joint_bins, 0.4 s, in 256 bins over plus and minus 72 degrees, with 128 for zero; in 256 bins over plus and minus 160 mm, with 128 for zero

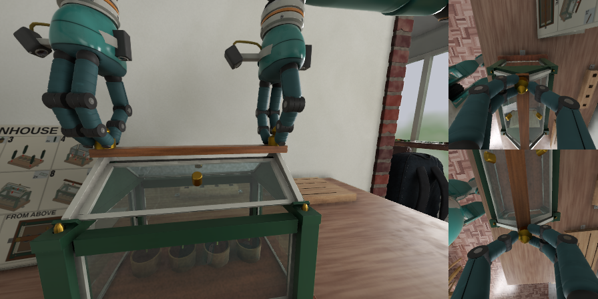R joints 110 93 -81 129 115 -89 93, 321 -273 237, -1 0 -100, 83 -55 -1, 14, tips 0 -16 144, 12 15 146, -12 16 146. L joints 114 28 -77 76 -72 92 38, 450 -55 237, 0 0 -100, 82 -57 0, 13, tips 0 15 144, 12 -15 145, -12 -15 145. Torso joints 482. Base. Head -38 8. Camera 182 -57 248, 78 -61 -14, -61 -79 0

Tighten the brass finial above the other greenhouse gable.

128 128 128 128 128 128 143 0 128 130 127 128 127 128 128 126 127 127 128 129 128 127 129 113 0 128 128 128 128 128 128 128 129 128 128 128 128 128 128 128
